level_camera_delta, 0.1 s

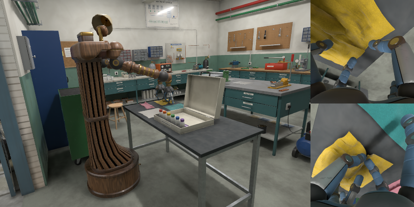R 140 548 2179, 0 100 0, -95 0 -32, 0, tips 0 2 176, 116 0 177, 0 21 175, -116 0 176. L 42 546 2348, 0 100 0, -94 0 -35, 50, tips 0 34 179, 145 0 157, 0 -35 179, -146 0 157. Base. Camera 590, -1 26 97, 100 5 0

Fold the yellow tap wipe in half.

R502500500500503500500t500515489i500500500m500479488r500500500 L507502501500499500501t500500500i500500500m500500500r501500500 B500500500
